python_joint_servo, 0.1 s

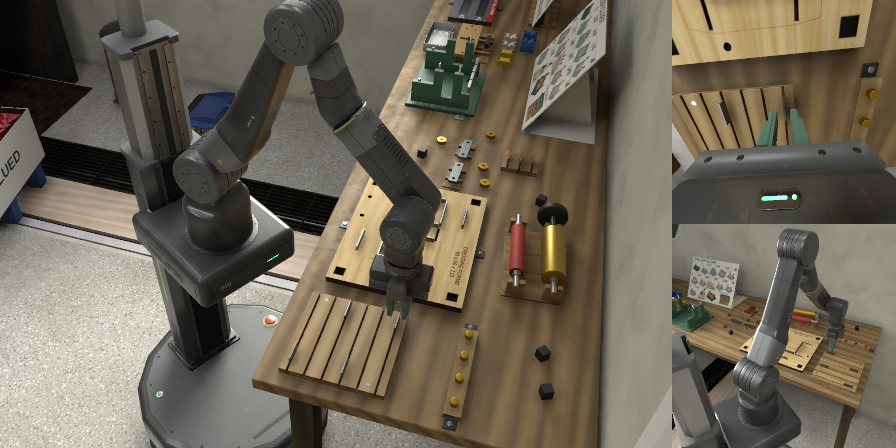R joints -21 39 95 0 46 -100, 511 105 45, 0 0 -100, 86 51 0, 18. Torso joints 474. Base. Camera 1048 -541 1039, -55 49 -68, 67 74 0
arm.servo_j([-0.367, 0.684, 1.652, 0.006, 0.807, -1.738])
arm.gripper.move(0.018)
torso.move(0.474)
base.move(0.000, 0.000, 0.000)

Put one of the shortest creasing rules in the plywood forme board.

arm.servo_j([-0.366, 0.693, 1.653, 0.007, 0.796, -1.739])
